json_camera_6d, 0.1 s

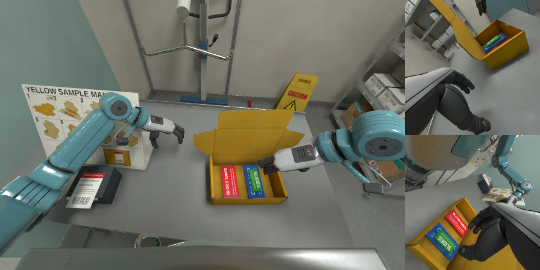R 212 97 452, 6 40 91, -100 5 4, 39, tips 15 20 124, 21 74 126, 4 74 125. L -126 29 588, 1 61 79, -96 23 -17, 72, tips 15 -3 124, 21 -90 125, 4 -90 125. Base. Head 0 52. Camera 1452, 0 -61 -79
{"right": {"position": [0.212, 0.097, 0.452], "rotation": [0.028, 0.915, -0.404, -0.998, 0.048, 0.040], "gripper": 0.039, "thumb": [0.015, 0.020, 0.124], "index": [0.021, 0.074, 0.126], "middle": [0.004, 0.074, 0.125]}, "left": {"position": [-0.126, 0.029, 0.588], "rotation": [0.288, 0.754, -0.591, -0.958, 0.234, -0.169], "gripper": 0.072, "thumb": [0.015, -0.003, 0.124], "index": [0.021, -0.090, 0.125], "middle": [0.004, -0.090, 0.125]}, "base": [0.000, 0.000, 0.000], "head": [-0.001, 0.909]}

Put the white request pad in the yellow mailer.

{"right": {"position": [0.211, 0.097, 0.451], "rotation": [0.028, 0.915, -0.403, -0.998, 0.049, 0.041], "gripper": 0.039, "thumb": [0.015, 0.020, 0.124], "index": [0.021, 0.074, 0.126], "middle": [0.004, 0.073, 0.125]}, "left": {"position": [-0.127, 0.030, 0.587], "rotation": [0.288, 0.754, -0.591, -0.958, 0.235, -0.167], "gripper": 0.072, "thumb": [0.015, -0.003, 0.124], "index": [0.021, -0.091, 0.125], "middle": [0.004, -0.090, 0.125]}, "base": [-0.008, 0.021, 0.099], "head": [0.000, 0.908]}
